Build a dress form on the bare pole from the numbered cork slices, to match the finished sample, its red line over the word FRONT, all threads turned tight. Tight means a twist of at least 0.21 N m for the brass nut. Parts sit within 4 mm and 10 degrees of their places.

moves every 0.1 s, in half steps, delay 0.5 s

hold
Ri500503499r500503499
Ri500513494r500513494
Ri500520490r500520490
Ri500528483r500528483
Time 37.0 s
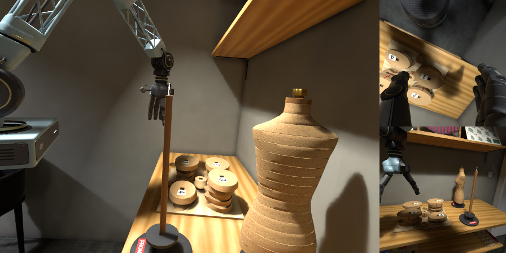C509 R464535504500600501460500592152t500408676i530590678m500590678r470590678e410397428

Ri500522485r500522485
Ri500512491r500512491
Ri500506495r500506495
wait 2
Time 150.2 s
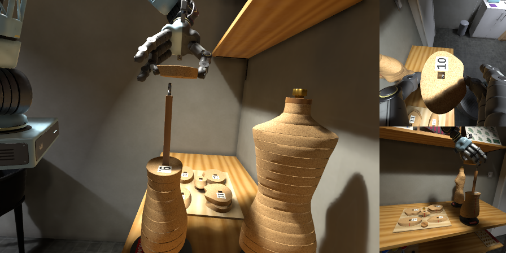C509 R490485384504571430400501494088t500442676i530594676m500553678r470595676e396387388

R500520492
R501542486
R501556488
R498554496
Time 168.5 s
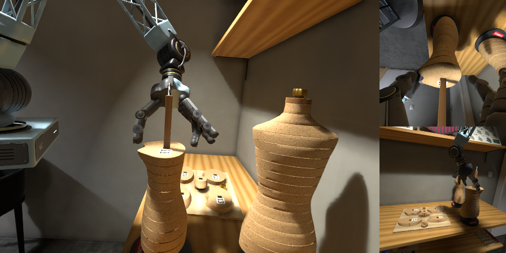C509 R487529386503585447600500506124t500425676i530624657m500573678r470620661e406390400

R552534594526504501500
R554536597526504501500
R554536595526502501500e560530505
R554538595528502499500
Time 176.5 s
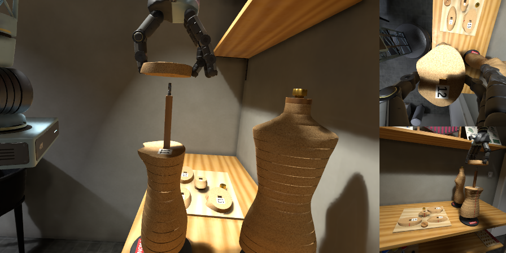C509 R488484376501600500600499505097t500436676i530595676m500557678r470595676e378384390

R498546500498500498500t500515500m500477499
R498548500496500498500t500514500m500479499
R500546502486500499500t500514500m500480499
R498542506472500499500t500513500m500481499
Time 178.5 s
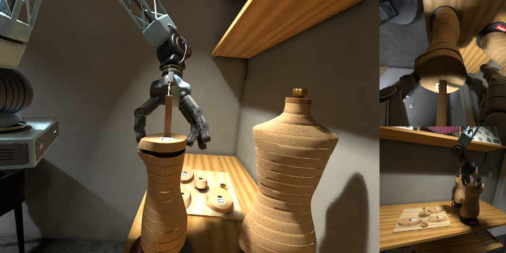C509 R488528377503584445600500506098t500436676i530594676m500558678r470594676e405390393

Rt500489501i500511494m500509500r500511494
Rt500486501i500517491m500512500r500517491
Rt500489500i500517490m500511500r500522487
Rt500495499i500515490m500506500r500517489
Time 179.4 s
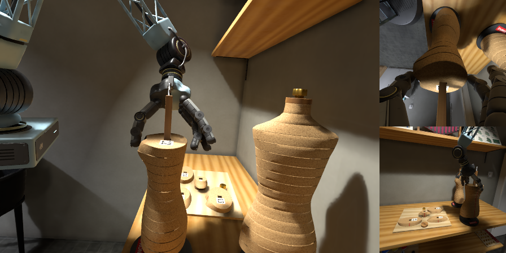C509 R488530377503584446600500506127t500421677i530610668m500571678r470611667e407390393

R498464592508502500500t500506500
R509484605514502503500
R523504605520502503500
R546530590528502503500t500502500
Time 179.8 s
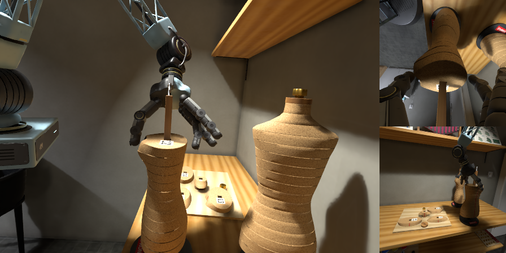C509 R488528378503584446600500506129t500420676i530623659m500573678r470623658e406390393

R567548575534504504500t500502500
R577558564538504504500t500502500
R579560562540504504500t500501500m500496500e585538474
R575564560538504502500t500504501i500496504m500491501r500498502e588544468
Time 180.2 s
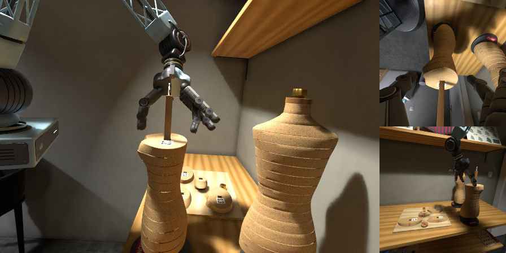C509 R488522394503586450600500506120t500426676i530625657m500569678r470625657e403389396

R577568558534506502500t500500499i500501500m500500499r500500499
R574576555530506501500t500501500m500503500
R570580555524504499500t500500499r500502498
R564588551518502499500r500503497
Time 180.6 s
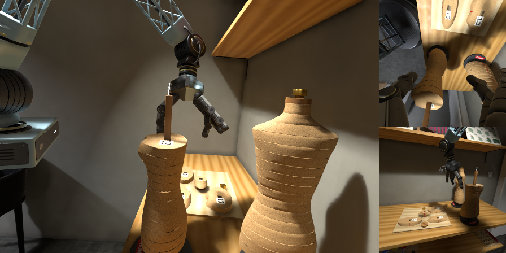C509 R499530411500595468600501504117t500428676i530625657m500569678r470625657e416394396

R560592551512502499500m500501500r500503497
R556598549508504500500r500505496
R554600547r500503497
R552600546e577582528
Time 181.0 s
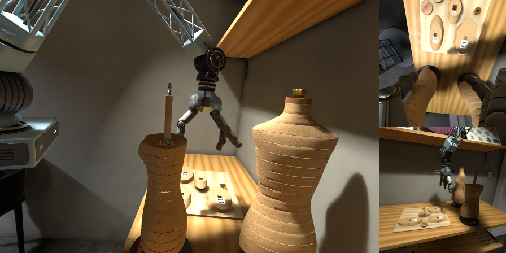C509 R514543424497599490600503501113t500429676i530624658m500566678r470621660e434404392

R550598544500502498500r500504496
R540588534
R529572523500502498500r500505496
R515542513r500505496
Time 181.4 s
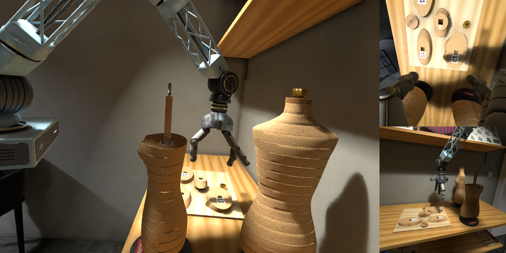C509 R526560435495600499600505499114t500430676i530624658m500568678r470620661e452418394

hold
Rr500501499
Rr500501499
hold
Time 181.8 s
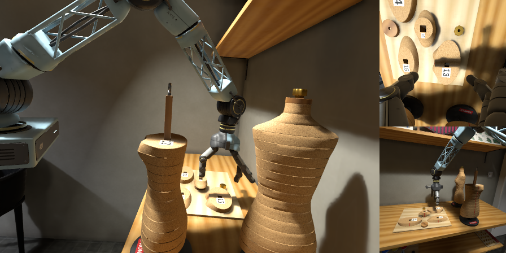C509 R536579443494600499600505498114t500430676i530624658m500568678r470620661e466434400

R502520496
R504556494500502500500r500502498
R504576494t500504500m500497500
R502568498t500505500m500496500
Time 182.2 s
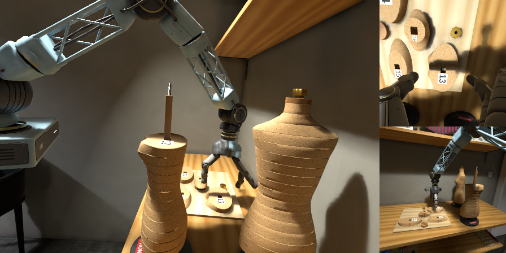C509 R538585445495600500600505498114t500430676i530624658m500568678r470624658e468438402

R500542500t500508500m500492500r500502498
R498524500t500509500m500491500
R500512498t500509500m500489500
Rt500507500m500495500
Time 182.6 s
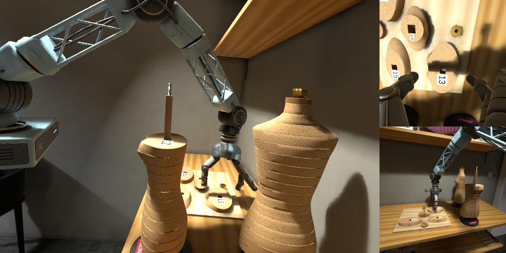C509 R539589444495600500600505497114t500430676i530624658m500568678r470623658e470441402

R500500500t500494500m500495500
Rt500503500i500499501m500485499r500501499
Rt500516500i500496504m500469496r500498502
Rt500528498i500492507m500460492r500494505
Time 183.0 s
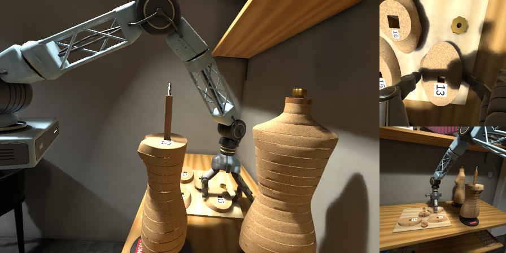C509 R539600444495600500600505497100t500437676i530624658m500561678r470622659e474448404

Rt500524499i500491507m500467494r500492507
Rt500527498i500492506m500465493r500491506
Ri500492506r500493505
R500496500i500492505m500466494r500493505
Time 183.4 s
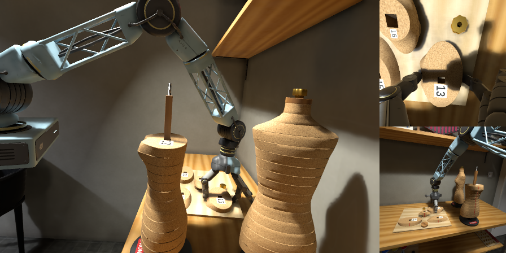C509 R539600444495600500600505497093t500437676i530624658m500554678r470622660e474448404

R500476500t500525498i500492505r500492505
R500450498i500496503r500496503e483470485
R496418494t500525498i500495503e471448477
R489398487i500496502r500499500
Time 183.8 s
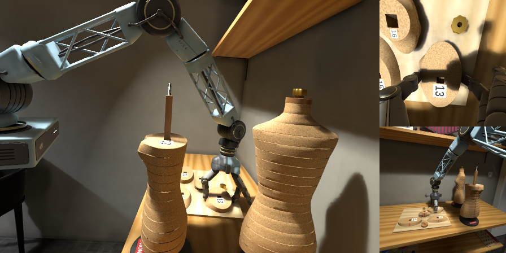C509 R539600444495600500600505497089t500439676i530614666m500551678r470612667e474448404

R475388481i500501499m500465493r500502499
R465392470500498500500
R460394462
R458396460500498502500
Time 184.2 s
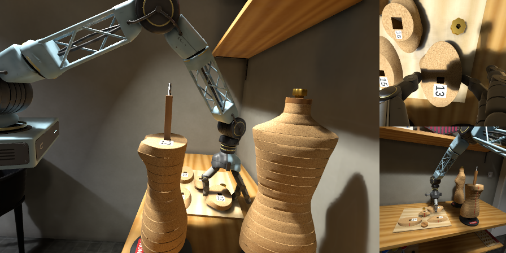C509 R539596444496600500600504497089t500439676i530606671m500551678r470605672e472445403

R456396462500498502500
R456396460e428434463
R456396460500498504500
R456396458500498504500
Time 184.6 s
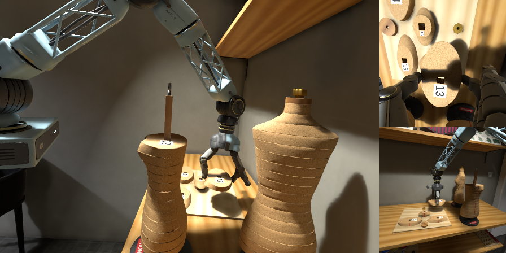C509 R534575440497600500600503497089t500439676i530601675m500551678r470604673e462429398

R458396462500498502500
R458396462500498502500
R458396462
R458396460500498502500
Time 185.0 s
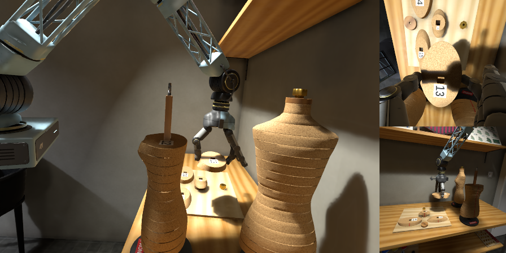C509 R526554432497600500600503499088t500439676i530603674m500551678r470606672e447414391

R456394460500498502500
R456394460500496502500
R458396460
R458398458
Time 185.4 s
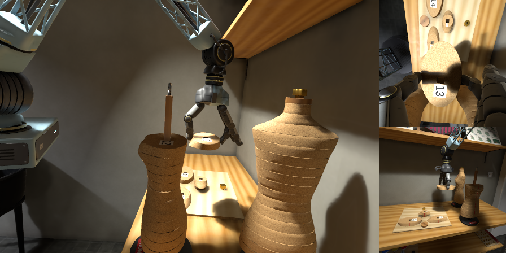C509 R517533424497600500600503500088t500439676i530603674m500551678r470606672e430402387

R456404450500498502500
R457412436
R460426420500498504500
R462440406500498504500
